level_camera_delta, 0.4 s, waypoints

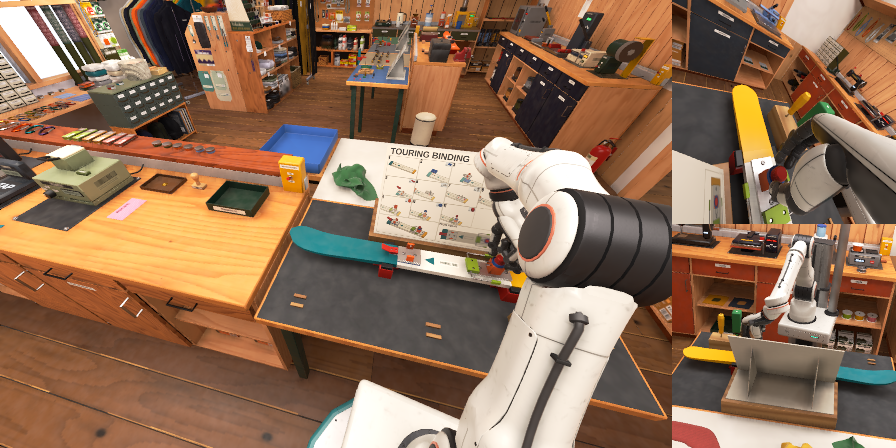R 483 561 431, -1 100 0, 56 0 -83, 31, tips 21 40 176, 33 92 177, 9 93 177, -14 58 90, -31 57 81. Base. Camera 700, 0 70 71, 100 0 0

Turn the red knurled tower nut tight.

R498499500501406499501t500500500i500500500m500500500r500499504l502499503 B500501500
